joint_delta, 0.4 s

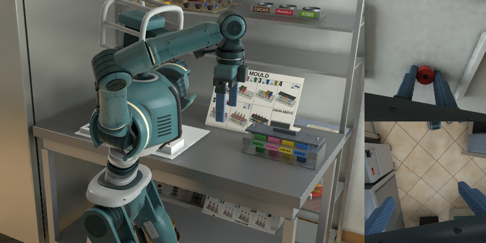R joints -16 141 43 82 -41 108 -153, 387 -294 492, 0 0 -100, 0 100 0, 110. L joints 105 103 99 51 77 70 108, -278 676 20, 0 0 -100, -99 17 0, 29. Torso joints 420. Base. Camera 680 -1477 930, -30 88 -36, 94 33 2

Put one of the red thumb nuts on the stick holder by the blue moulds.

L488493498510510511495489 B500500500
